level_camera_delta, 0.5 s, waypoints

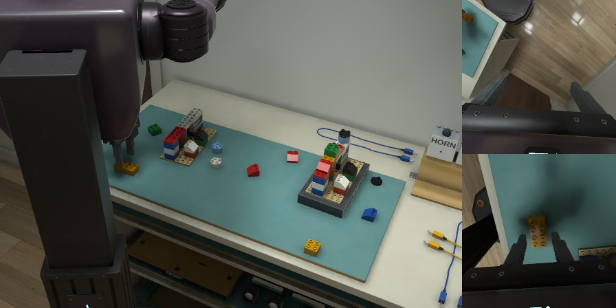R -288 928 1212, 1 100 0, 43 0 90, 43. L -685 536 1321, 0 100 0, -100 0 -5, 110. Base. Camera 991, 0 60 80, 100 -1 0

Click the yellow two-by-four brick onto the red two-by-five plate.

R499529498500499500500 L501500500 B500500500
